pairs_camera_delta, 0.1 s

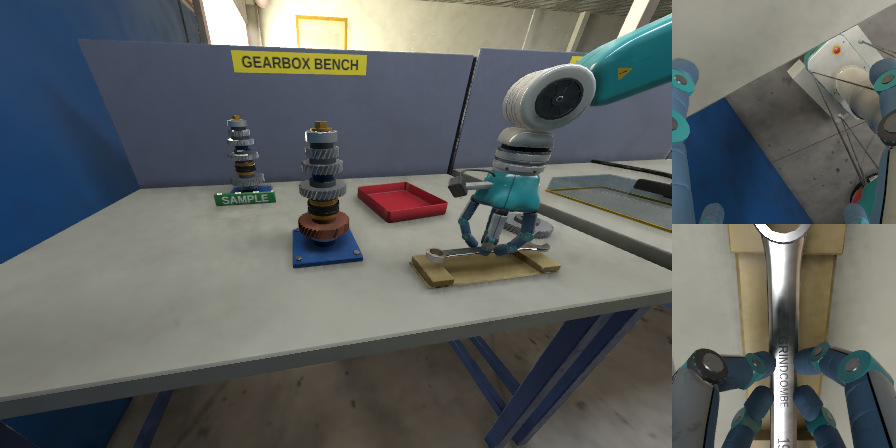R 254 35 378, -1 88 47, 56 -38 73, 21, tips 0 -16 122, 18 0 123, 0 18 123, -19 0 123. L -235 -139 85, 0 89 46, 89 -21 40, 126, tips 0 73 123, 73 0 123, 0 -73 123, -73 0 123. Base. Camera 258, 0 -89 -46

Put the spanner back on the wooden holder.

R: position x=+0 y=+13 z=+7 rotation rx=+0.2 ry=+0.3 rz=+0.1 grip=-14 thumb thumb_x=+0 thumb_y=+22 thumb_z=-14 index index_x=-34 index_y=+0 index_z=-25 middle middle_x=+0 middle_y=-34 middle_z=-26 ring ring_x=+35 ring_y=+0 ring_z=-26 | L: position x=+0 y=+0 z=+0 | base forward=+0 left=+0 turn_left=+0.0
